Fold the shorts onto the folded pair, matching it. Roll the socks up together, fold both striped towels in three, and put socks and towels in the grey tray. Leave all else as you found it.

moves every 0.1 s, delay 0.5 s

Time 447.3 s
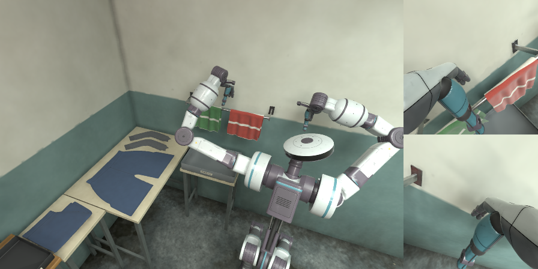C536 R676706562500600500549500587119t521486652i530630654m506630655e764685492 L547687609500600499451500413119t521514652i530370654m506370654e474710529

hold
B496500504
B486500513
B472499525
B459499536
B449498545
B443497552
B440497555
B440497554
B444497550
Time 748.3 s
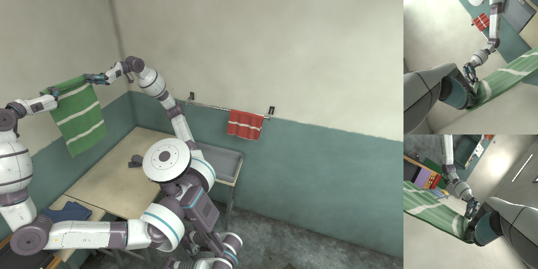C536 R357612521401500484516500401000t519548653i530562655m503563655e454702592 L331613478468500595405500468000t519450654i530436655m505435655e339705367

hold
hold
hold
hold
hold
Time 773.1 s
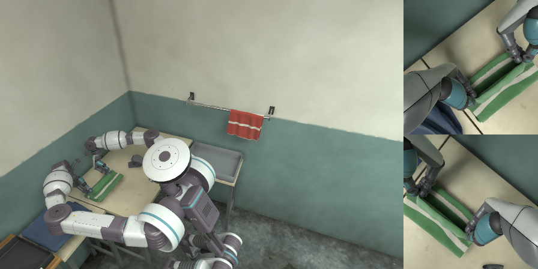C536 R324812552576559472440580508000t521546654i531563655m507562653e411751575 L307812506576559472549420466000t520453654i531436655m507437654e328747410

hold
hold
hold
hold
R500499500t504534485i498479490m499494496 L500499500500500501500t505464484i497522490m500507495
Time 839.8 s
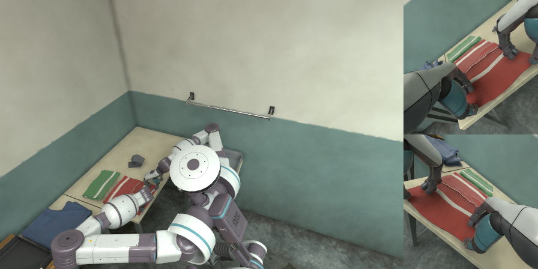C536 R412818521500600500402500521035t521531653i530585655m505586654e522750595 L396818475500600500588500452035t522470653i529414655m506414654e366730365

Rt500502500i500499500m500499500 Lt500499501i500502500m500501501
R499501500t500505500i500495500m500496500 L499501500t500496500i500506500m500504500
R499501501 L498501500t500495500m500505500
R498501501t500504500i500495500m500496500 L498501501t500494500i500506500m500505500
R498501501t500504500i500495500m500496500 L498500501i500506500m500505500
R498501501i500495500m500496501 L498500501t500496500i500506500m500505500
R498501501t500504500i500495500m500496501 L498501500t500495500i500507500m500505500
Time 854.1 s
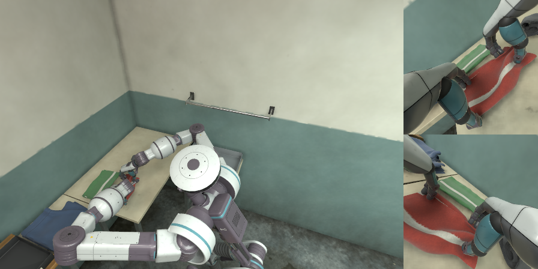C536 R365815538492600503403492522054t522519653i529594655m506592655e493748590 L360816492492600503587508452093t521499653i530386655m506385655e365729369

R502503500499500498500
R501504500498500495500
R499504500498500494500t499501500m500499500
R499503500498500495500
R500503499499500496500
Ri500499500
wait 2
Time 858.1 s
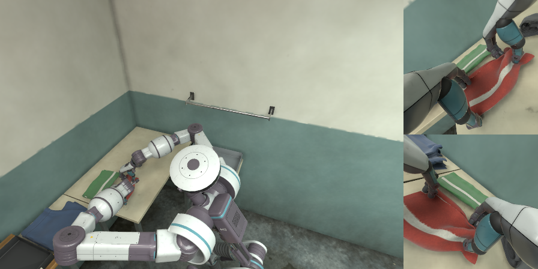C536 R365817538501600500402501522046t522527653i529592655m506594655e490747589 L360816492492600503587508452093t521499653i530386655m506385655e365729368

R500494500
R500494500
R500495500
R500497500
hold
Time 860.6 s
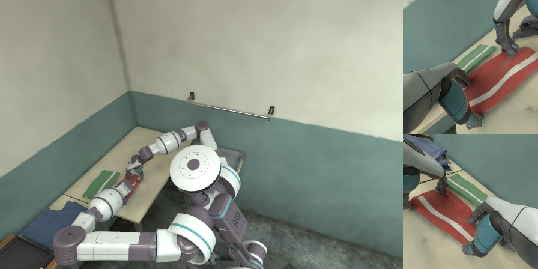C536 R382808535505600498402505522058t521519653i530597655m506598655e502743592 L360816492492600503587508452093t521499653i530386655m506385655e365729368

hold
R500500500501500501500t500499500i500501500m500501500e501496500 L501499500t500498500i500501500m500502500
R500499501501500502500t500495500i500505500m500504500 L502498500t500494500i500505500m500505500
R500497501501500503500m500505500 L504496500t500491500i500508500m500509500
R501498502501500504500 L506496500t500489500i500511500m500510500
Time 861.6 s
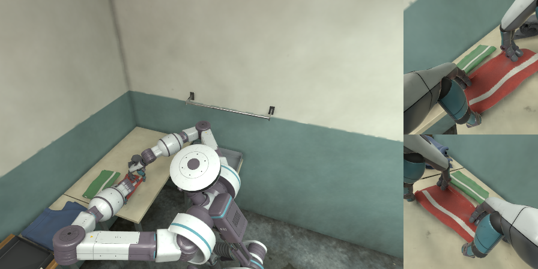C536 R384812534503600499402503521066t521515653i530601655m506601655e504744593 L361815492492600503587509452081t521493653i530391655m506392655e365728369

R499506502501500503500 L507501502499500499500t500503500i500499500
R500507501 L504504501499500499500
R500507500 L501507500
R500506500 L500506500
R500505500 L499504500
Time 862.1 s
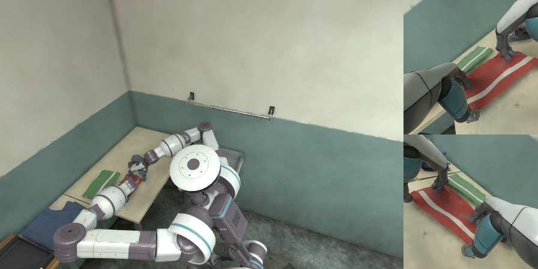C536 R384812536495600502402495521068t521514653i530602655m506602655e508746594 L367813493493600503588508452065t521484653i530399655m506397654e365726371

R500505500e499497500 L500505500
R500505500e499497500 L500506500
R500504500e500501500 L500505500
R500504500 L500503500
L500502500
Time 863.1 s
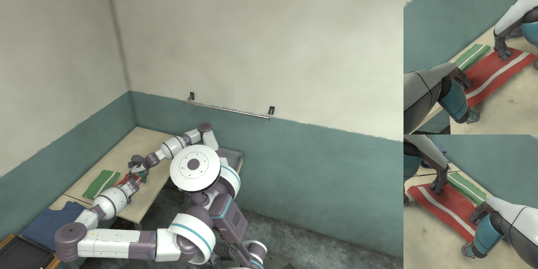C536 R384817536493600502403493521068t521514653i530602655m506602655e508748594 L368817493493600502588507452068t521486653i530398655m506398654e365729372

R498502501m500495500 L497501501m500505500
R498502501500500500500i500495500m500495500 L497501501500500500500t500495500i500505500m500505500
R498502501t500504500i500495500m500495500 L497501501t500496500i500505500m500505500
R498502501i500495500m500495500 Lt500496500i500505500m500505500
R498502501t500503500i500495500m500495500 L497501501500500500500t500497500i500505500m500505500
R498503501t500503500i500495500m500495500 L497501501t500496500i500506500m500505500
R498503501500500500500t500503500i500495500m500495500 L497501501500500501500t500496500i500506500m500505500
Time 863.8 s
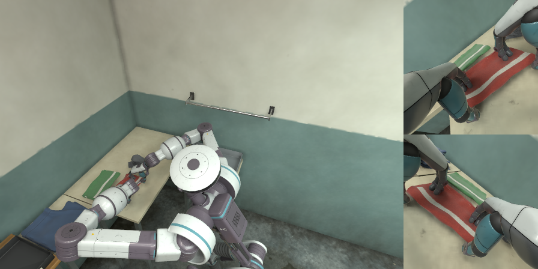C536 R383817536493600503403492521060t521519653i529599655m506599654e508748594 L367817494493600502588507452061t521483653i530401655m506401655e365729372

R498502502t500504500i500495500m500495500 Lt500496500i500506500m500505500
R498502502500500500500i500494500m500495500 L498501501t500496500i500506500m500505500
R498502501t500504500i500494500m500495500 L497501501500500500500t500496500i500506500m500505500
R498502501500501500500t500504500i500494500m500495500 L497501501501500501500t500496500i500507500m500505500
R498502501501501501500t500504500i500494500m500495500 L498501500t500496500i500507500m500505500
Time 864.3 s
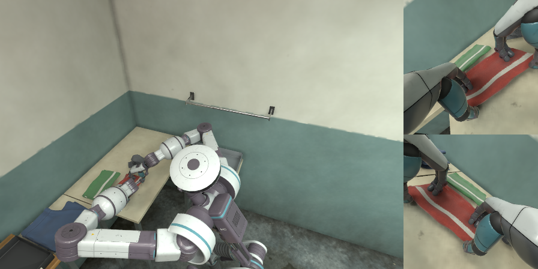C536 R382817537492600503403492521049t521523653i530593655m506593654e507748594 L366817494493600503587508452050t522478653i530407655m506407655e365729372

R498502501t500504500i500494500m500496500 L498501500t500496500i500507500m500505500
Rt500504500i500493499m500496500 L497501501500499501500t499495500i500508499m500505500
R498502501500500501500t500504500i500493499m500496500 Lt499495500i500508499m500505500e500497502
R498502501t500505500i500493500m500496501 L498502501500500501500t499495500i500508499m500505500
R499502501501500501500t500505500i500495500m500496501 L498501501500500502500t500494500m500505500
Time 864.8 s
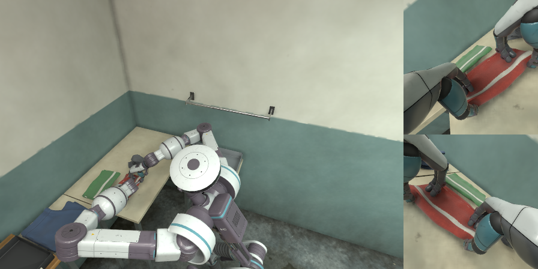C536 R381817538491599503403490522036t521529653i530585655m506586654e507749594 L365817495491599504587510452036t522472653i530416655m506415655e365730372

R498502501501500502500t500505500i500494500m500496500 L498501500501500502500t500494500i500507500m500505500
Rt500505500i500492500m500494500 Lt500493500i500507500m500505500
Rt500506500m500494500 L499502500t500493500i500507500m500506500
Rt500507500i500492499 Lt499493500i500509499m500506500
Rt500505499i500496498m500493499 Lt499496499i500504498m500506499
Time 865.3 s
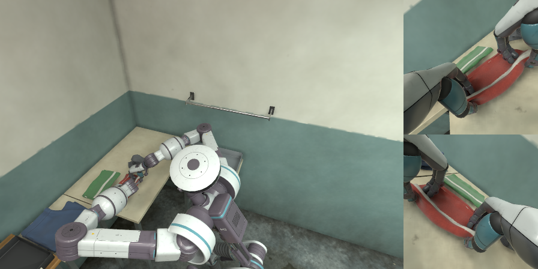C536 R380817538488599504403488522025t522534653i530578655m506580655e507749594 L363817495488599504587512453023t521466654i530424655m506422655e365729373

Rt500503499m500496499 Lm500507499
Rt501518495i499486496m500494497 Lm500507499
Rt503531489i499478492m500490495 Lt499495499m500502499
Rt504541483i499472488m500487493 Lt501482495i499512496m500505497
Rt505538484i499473488m501488494 Lt502469489i499520492m501509494
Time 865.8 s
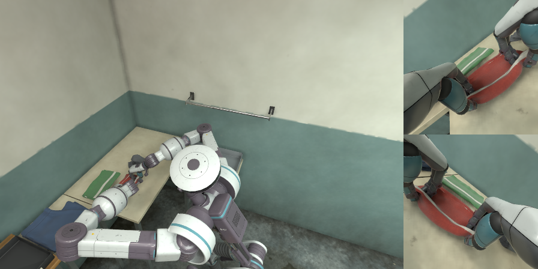C536 R379817538486599505403485521017t522537655i530572656m506575656e507750594 L363817495487599506587514453013t522462655i530430656m506428656e365730373

Rm501489495 Lt504460483i499526489m501513493
hold
Rm500489495
Rt505537484m500488495
Ri499473488
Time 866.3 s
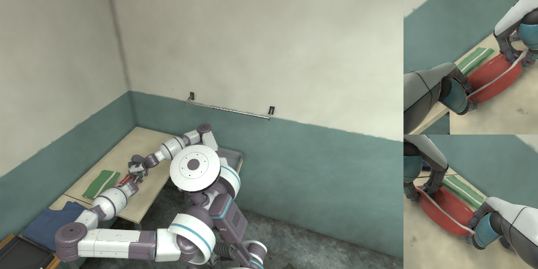C536 R379817538486599505403485521010t521541653i530569655m506572654e507750594 L363817495487599505587514453011t522461654i530429655m506431655e365730373

hold
R500501501500500499500t505538484 L498500499
R500498501 L498497499
R500494502500500498500i500473488m501488495 L498493499499500499500i504525489
R499490502 L497489500
R498486501499500498500e499496500 L497485500499500499500e502489498
R497484501499500498500t505539484i499473488e496488499 L497483500499500498500t503463484e502488498
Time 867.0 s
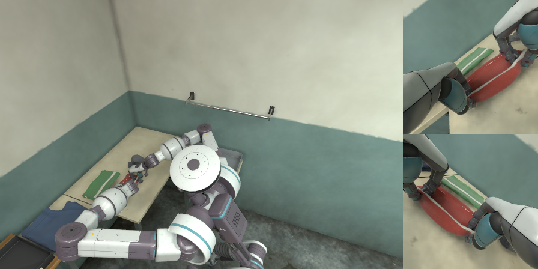C536 R379817538486599505403485521009t521541653i529569655m506571654e507750594 L363817495487599506587514452005t521457653i525431654m506433654e365730373

R496483502499500498500 L495483501499500498500e503487499
R494483502499500497500 L494484502499500497500e502490497
R493484502m501488494 L493484502499500497500e502492497
R492485502500500498500t505540483i498473487 L492485502499500498500e502492498
R493487502500500497500 L492486502499500498500e502492498
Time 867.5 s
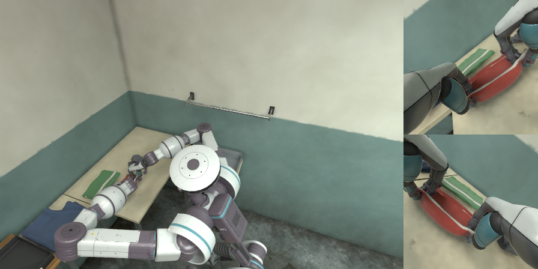C536 R378812538489599504403488521008t521540653i530568655m506570654e507747593 L362812495489599504587512452004t524458653i531432655m506434654e366726372

R493488502499500498500 L493488502
R495492501 L495492501500500499500
R496495501500500499500 L496495501500500499500
R498498500 L498498500
R499499500
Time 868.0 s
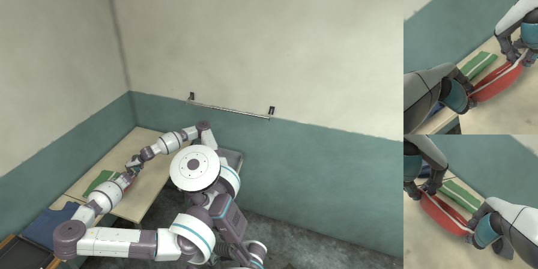C536 R375803539493600503403493522008t522540654i530567655m507570654e503741592 L359803496493600502588507452004t524458653i531432655m506434654e367721371

hold
hold
hold
R499498500 L498497500
R497495501 L496495501500501500500
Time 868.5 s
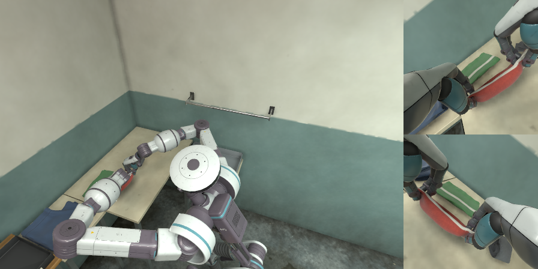C536 R373800540495600502403495522008t522540654i530567655m507570654e501740592 L357800497495600502588505452004t524458653i531432655m506434654e367720370

R496491501499501499500 L494491501499502499500
R494489500499502498500 L492489501
R492486499500502498500 L490486501500502498500
R491485498500502499500 L488485499500503498500e503492495
R491484496500503499500i498473488 L486485497499503498500
R492485494500504498500e486488494 L485485496499504499500e502496497
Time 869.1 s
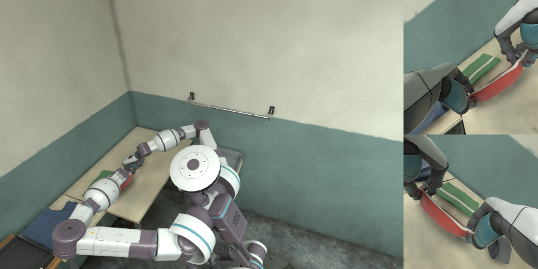C536 R372798540496600501403495522008t522540654i530567655m507570654e500739592 L355798497495600501587505451004t524458653i531432655m506434654e367719370

R492488490500504499500e485488494 L485487494500505499500e502498488
R492489488500505499500t505541483 L484489490500505499500
R492491485500505499500 L485491488500504499500
R491491484500504499500 L486492487500504500500
R492494483500503499500 L486493486500504500500
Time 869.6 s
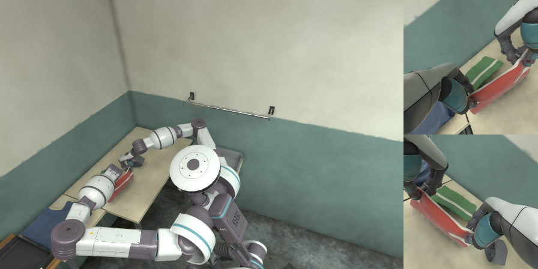C536 R368790539498600501404498527008t521540654i530567655m507570654e496736590 L349791497498600500585502448004t524458653i531432655m506434653e368716368

R492495482500504500500 L487494485500504499500
R493496484500503500500 L489496486500503499500
R495497486500502499500e487493493 L491498488500503500500e503500487
R497498490500502499500 L493499491
R497499493 L496499494500501500500
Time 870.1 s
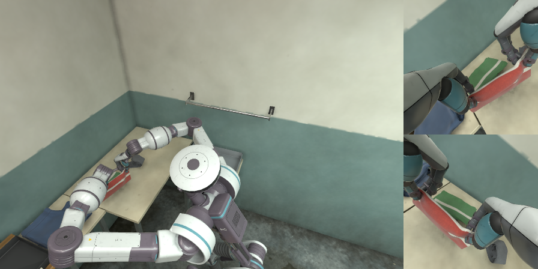C536 R363785531500600500406499535008t520539654i530566655m507570654e486732586 L341785491499600500580501440004t524458653i531432655m506434653e369716360

Rt506542483 L498499497
R500501499
hold
Rm500488495
hold
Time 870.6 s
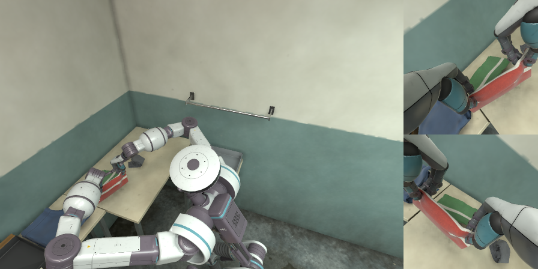C536 R360783524500600500408500540008t520539654i530566655m507570654e479729583 L336784485500600500577500437004t525458653i531432655m506434653e370717353

Ri498473487m500487494
hold
hold
hold
hold
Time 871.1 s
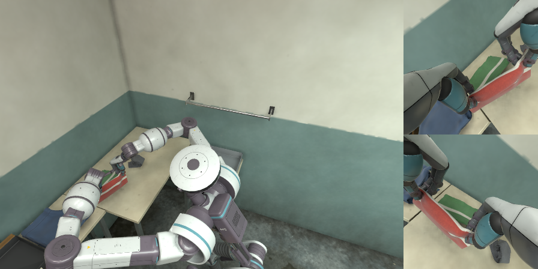C536 R360784523500600500408500540008t520540654i530566655m507570654e478729582 L336784484500600500577500436004t525458653i531432655m506434653e371718352

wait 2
B500500499
B500501495
B500502489
B500502480
B501503472
B501504465
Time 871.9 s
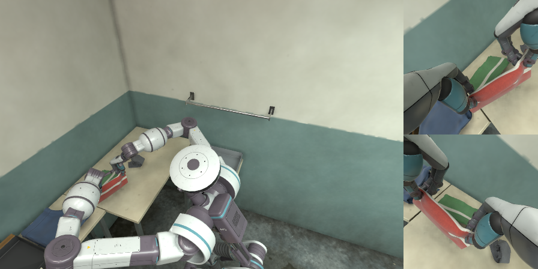C536 R360784523500600500408500540008t520539654i531566655m506570655e478729582 L336784484500600500577500436004t525458653i531432655m506434653e371718352

B501505458
Lm500510495 B501506451
B501508445
B501508440
B502508434
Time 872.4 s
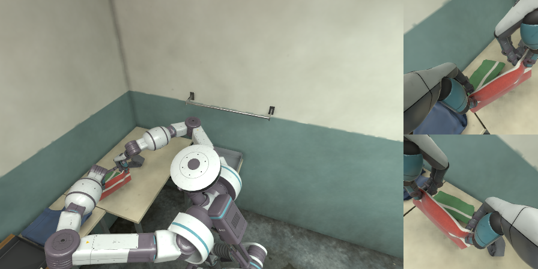C536 R367784534500600500411500546008t520539654i531566655m506570655e491729585 L340783497500600500573500431004t525458653i531432655m506434653e365718365

B502509430
B502509426
Li497525489 B502510423
B502510420
Ri497474488 Lt500462484 B502510418
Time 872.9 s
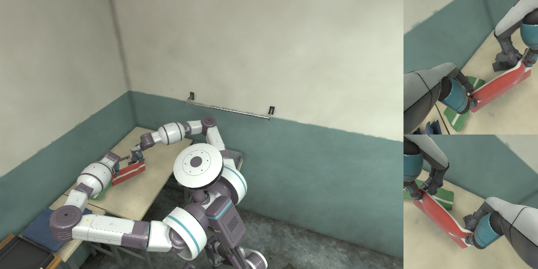C536 R392784561500600500422500563008t518539654i531565655m506570655e525729585 L358784530500600500557500418004t526458653i531432655m505435653e355718398

Rt509542483 B502510417
Lm502509496 B502510417
Rt510543483 B502510418
Li495526488 B502510420
Lt498462483m500509495 B502510422
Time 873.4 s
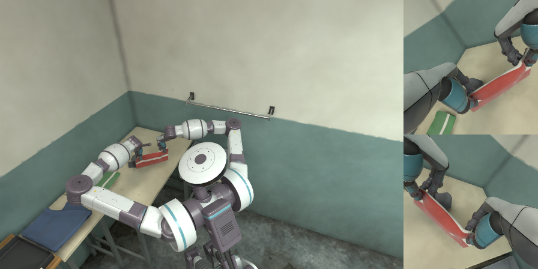C536 R430784587500600500441500581008t517540654i531565655m506570655e561729578 L390784566500600500534500406003t527458653i533432655m505436653e352718435

Rm501486494 B502510425
B502509428
B502509432
Ri497476488 B501508437
B501507443
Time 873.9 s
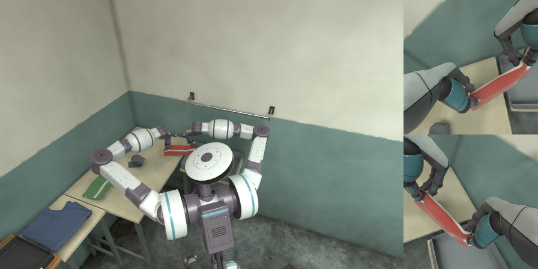C536 R484784605500600500469500595007t515539654i531563655m506570655e606729556 L439784598500600500503500400002t529457654i533432655m507437653e363717484

B501506449
B501506455
Rt513543483 Lt497462483 B501505462
B501504470
B501503477
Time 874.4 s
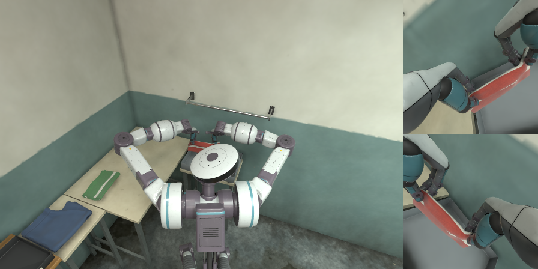C536 R532784606500600500496500600006t513540654i531562655m507570655e636729526 L487784611500600500476500403002t529457654i533432655m506438653e383717522

B500502485
B500501493
hold
hold
hold
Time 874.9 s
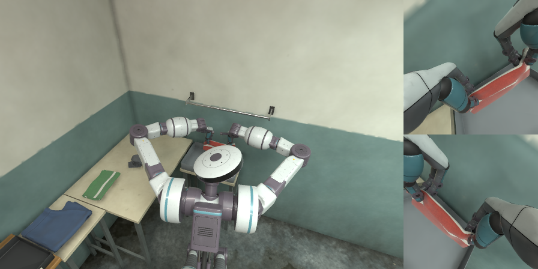C536 R562784600500600500513500599006t512540654i531562655m507571655e652729503 L518784613500600500460500408002t530457654i533431655m506438652e402717544

hold
R500500500 L500500500
hold
R501501501 L500501501
R502503502 L501503503
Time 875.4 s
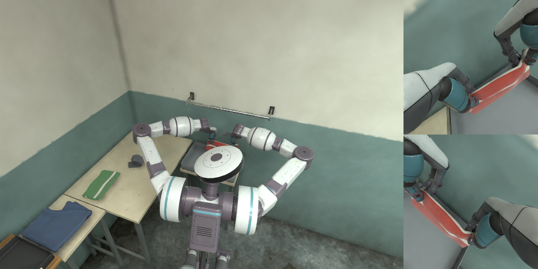C536 R565784599500600500515500599006t512540654i531562655m507571655e653729501 L522784612500600500459500409002t530457654i533431656m506438652e403717545

R503507504 L502507505
R504510506500501500500 L503510507500501500500
R505512508 L504512509
R505514509500501500500 L505514510500502500500
R505516509500501500500 L505516510
